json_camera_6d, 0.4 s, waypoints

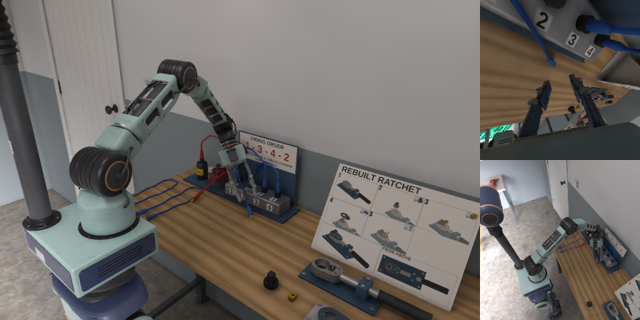R 24 127 1317, 33 94 -7, 94 -33 -3, 47. Base. Camera 737, 1 -92 -40
{"arm": {"position": [0.024, 0.127, 1.317], "rotation": [0.046, 0.055, 0.997, 0.944, -0.328, -0.026], "gripper": 0.047}, "base": [0.000, 0.000, 0.000]}

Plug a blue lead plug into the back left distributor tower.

{"arm": {"position": [0.032, 0.183, 1.354], "rotation": [0.029, 0.033, 0.999, 0.932, -0.362, -0.015], "gripper": 0.035}, "base": [0.000, 0.000, 0.000]}
